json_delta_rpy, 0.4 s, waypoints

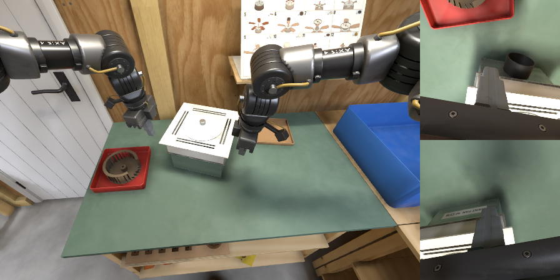R 521 -103 180, 9 6 -99, -96 27 -7, 0. L 607 208 181, 4 -10 -99, 96 -27 6, 0. Base. Head 0 47. Camera 130 0 649, 68 0 -73, 0 -100 0

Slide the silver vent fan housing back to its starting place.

{"right": {"position": {"x": -3.2, "y": -2.2, "z": 4.9}, "rotation": {"roll": -3.5, "pitch": 4.5, "yaw": -0.1}}, "left": {"position": {"x": -2.4, "y": 3.9, "z": 5.9}, "rotation": {"roll": 5.5, "pitch": 2.0, "yaw": 0.1}}}
